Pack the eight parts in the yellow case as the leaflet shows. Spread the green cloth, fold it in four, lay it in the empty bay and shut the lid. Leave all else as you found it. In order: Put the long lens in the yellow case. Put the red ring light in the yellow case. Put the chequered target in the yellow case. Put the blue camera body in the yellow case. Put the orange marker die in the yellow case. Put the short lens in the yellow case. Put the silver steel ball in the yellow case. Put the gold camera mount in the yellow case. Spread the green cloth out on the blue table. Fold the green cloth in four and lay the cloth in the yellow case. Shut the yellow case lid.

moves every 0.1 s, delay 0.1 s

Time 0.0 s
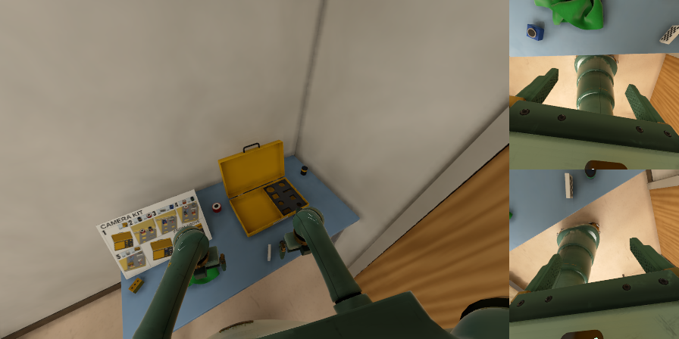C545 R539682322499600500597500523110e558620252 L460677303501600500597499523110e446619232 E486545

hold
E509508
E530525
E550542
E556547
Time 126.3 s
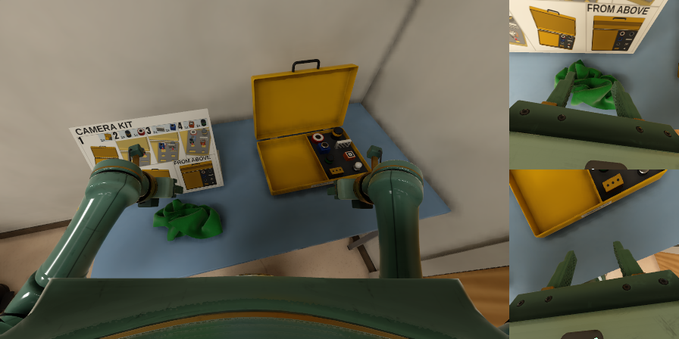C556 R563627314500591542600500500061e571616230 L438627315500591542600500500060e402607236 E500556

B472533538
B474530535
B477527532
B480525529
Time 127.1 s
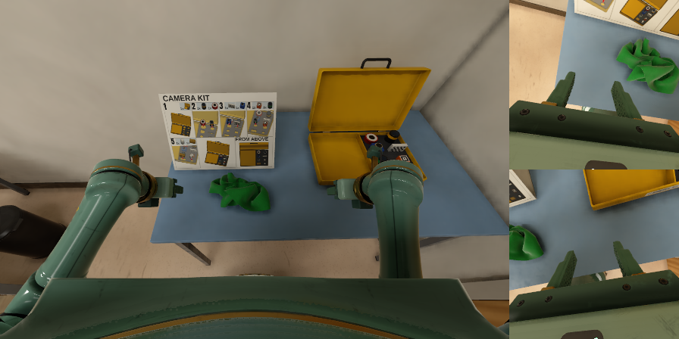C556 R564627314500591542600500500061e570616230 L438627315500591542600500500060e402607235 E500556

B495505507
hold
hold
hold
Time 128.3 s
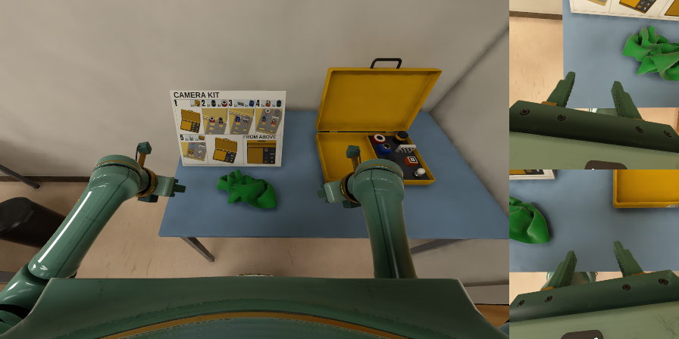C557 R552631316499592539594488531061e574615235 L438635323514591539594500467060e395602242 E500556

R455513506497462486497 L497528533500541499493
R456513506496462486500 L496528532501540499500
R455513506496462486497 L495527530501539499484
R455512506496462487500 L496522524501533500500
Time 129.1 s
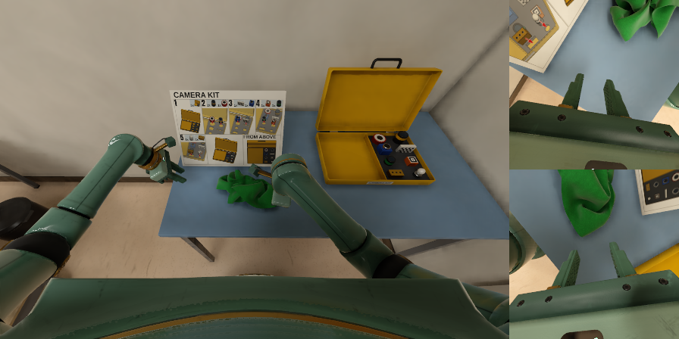C557 R517642321502596530512470595050e568611259 L435653343540591514533500406034e399597264 E500556

R456512506496462486500 L500499500500500500500
R456512507497462486500 L500500500
R456512507497462487495
R456511507496462487500
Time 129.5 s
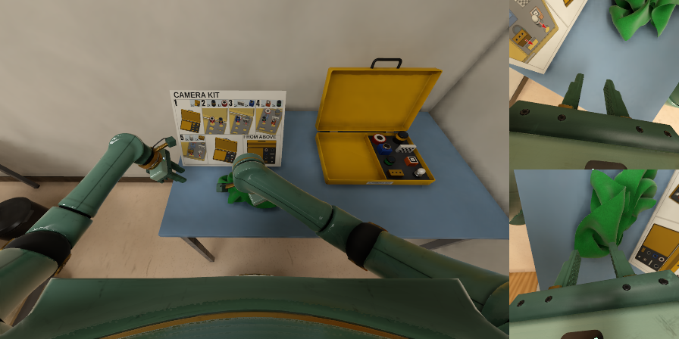C557 R499647324508596527454480586047e557605273 L435653343540591514533500406034e400597264 E500556

R458510507496464487492
R465508505497470489500
R473505504498477493500
R485502502499487497500
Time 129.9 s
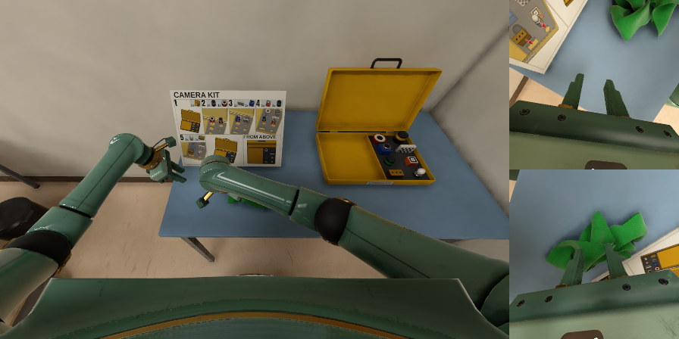C557 R481653327514595527413499550034e538594282 L435653343540591514533500406034e400597264 E500556

R494500500
hold
hold
hold
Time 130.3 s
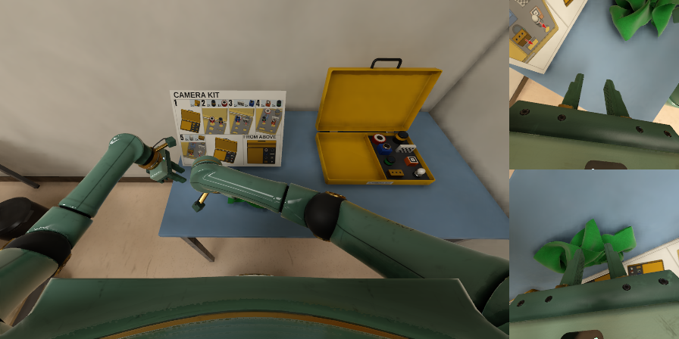C557 R478653327513595528410500543034e537593282 L435653343540591514533500406034e400597264 E500556

hold
hold
R499499499
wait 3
R500505499
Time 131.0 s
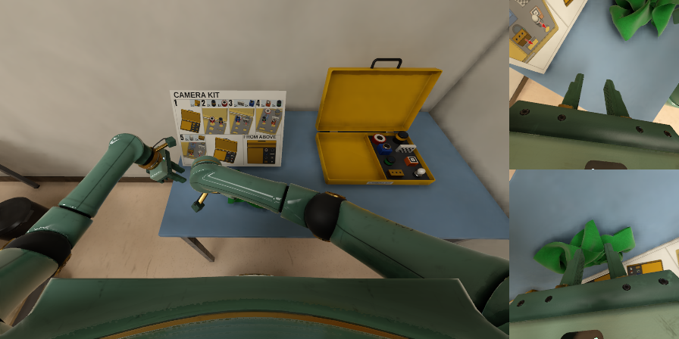C557 R478653327513595528410500543034e537593282 L435653343540591514533500406034e400597264 E500556

R498515497
R497524497
R498529497499500501500
R499528499
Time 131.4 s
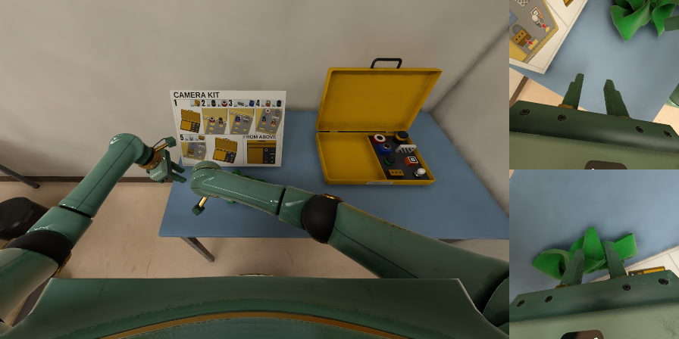C557 R477660326513595527410500543034e534593281 L435653343540591514533500406034e400597264 E500556

R501524502
R502517503e492495501
R501508502
hold
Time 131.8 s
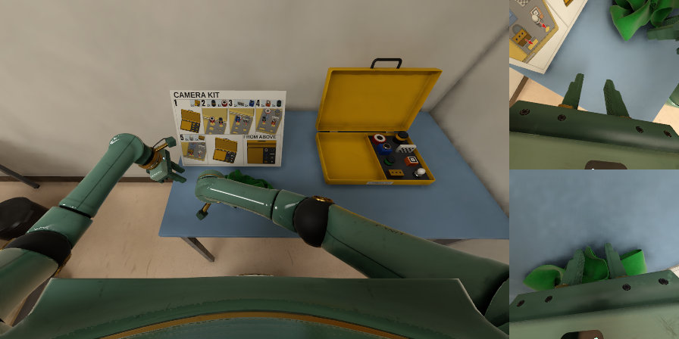C557 R477669327513596526410500543034e530592280 L435653343540591514533500406034e400597264 E500556

R500500500
R500501500
R500502500
hold
hold
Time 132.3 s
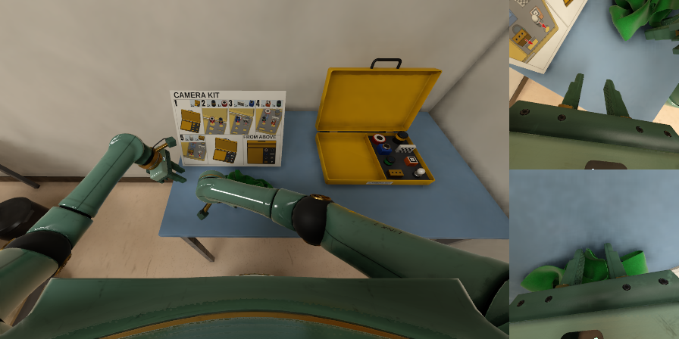C556 R477670328512596527410500543033e530591280 L435653343540591514533500406034e400597265 E500556

R501501500500500500493
hold
R500501500500500500493
hold
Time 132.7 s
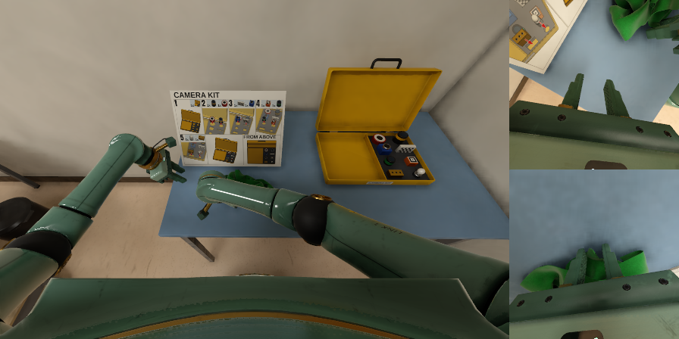C557 R478670328512596527410500543023e530592280 L435653343540591514533500406034e400597264 E500556

R501501500500500500493
hold
R501501500500500500494
hold
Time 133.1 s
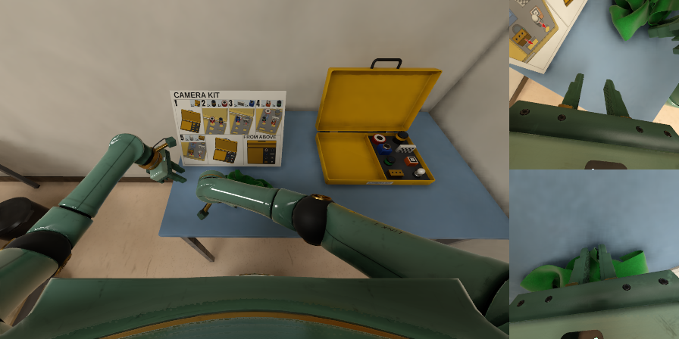C557 R478670328512596527410500543011e530591280 L435653343540591514533500406034e400597264 E500556

R500501500500500500497
hold
hold
hold
R501501500500500500497
hold
R501501500500500500497
R501501500500500500504
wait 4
R500491500
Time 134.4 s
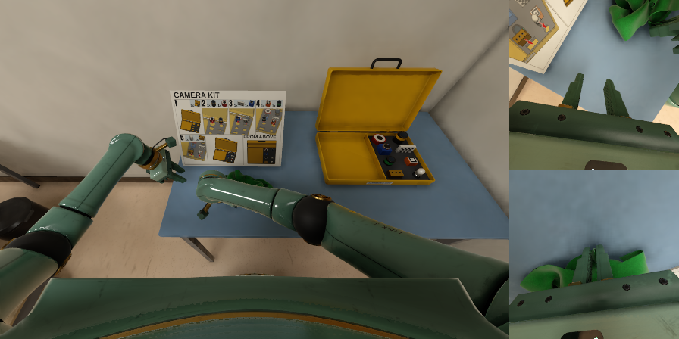C557 R477670328512596527410500543009e530591280 L435653343540591514533500406034e400597265 E500556

R500482501
R501475501
R501473501
R500475501
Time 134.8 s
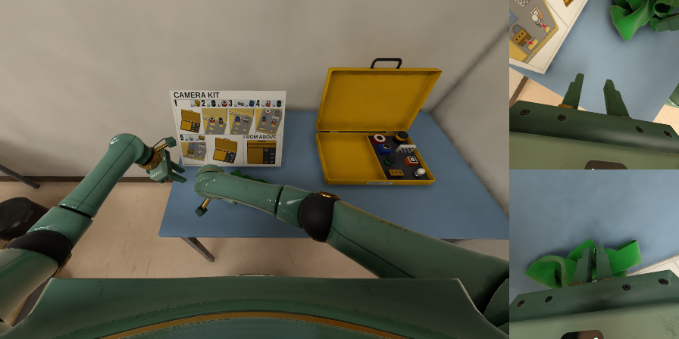C557 R478662328512596527410499543009e533592282 L435653343540590514533500406034e400597264 E500556

R499480501
R500489501
R501496500
hold
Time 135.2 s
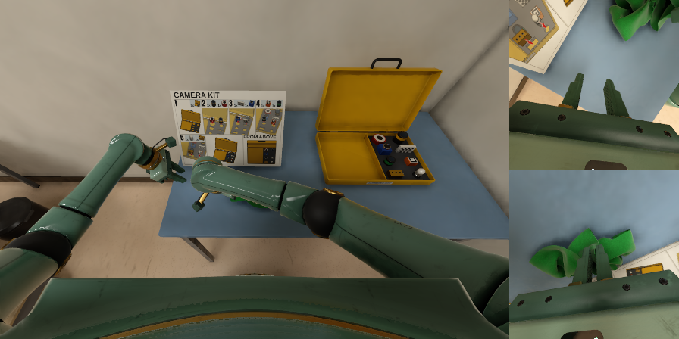C557 R477655328512596526410500543009e536591283 L435653343540591514533500406034e400597264 E500556

hold
R501489502496508503500 L508496499499501503500
R503477505492516507500 L518493499498503506500
R505467508489524511500 L526491500497504508500
R506463509488529514500 L530491500497505509500
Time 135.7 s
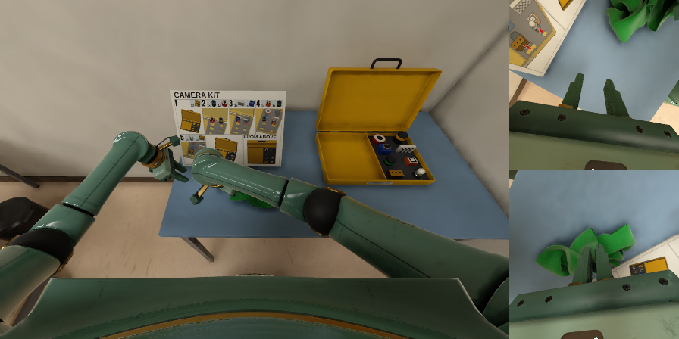C557 R478651329510597520415498553009e537591284 L439652343537592512531500405034e401597266 E500556

R505461509489532515500 L526491500498504509500
R504462509491534516500e514498507 L519493499498503507500
R504464509494535516500 L510496499
R505466509495535516500
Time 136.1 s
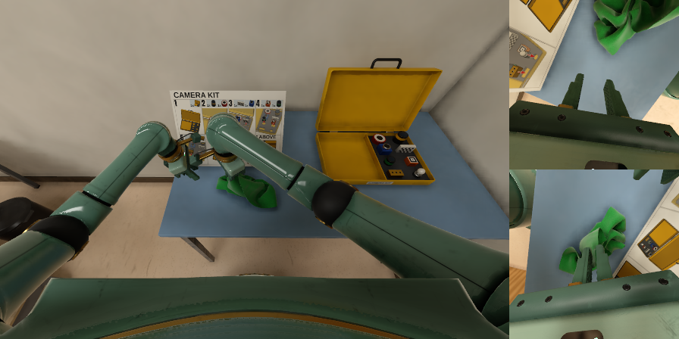C557 R480633334490599503454492589009e543590288 L450648343525597507525500403034e407596273 E500556

R505468509497535516500
R504470509498535516500
R505471509499535516500
R506472509500535515500
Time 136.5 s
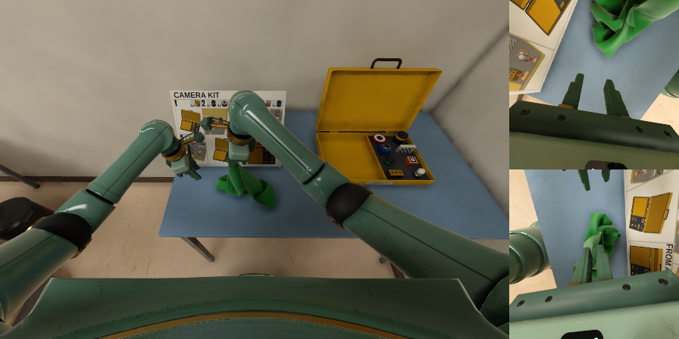C557 R482621337472596508499491600009e549592287 L450648343525597506525500403034e407596273 E500556

R507473509501535514500
R506474509501533513500
R505479508501528511500e498509490
R504485505501521508500
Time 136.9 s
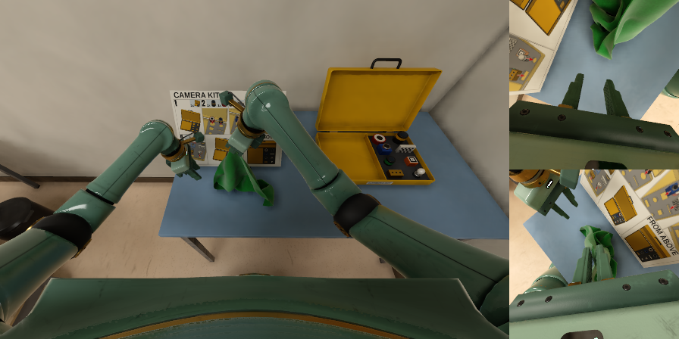C557 R485609341461588526549496587009e552596283 L450648343525597506525500403034e407596273 E500556

R502492502501511504500
R501496501
R500499500
R500500500500500500500
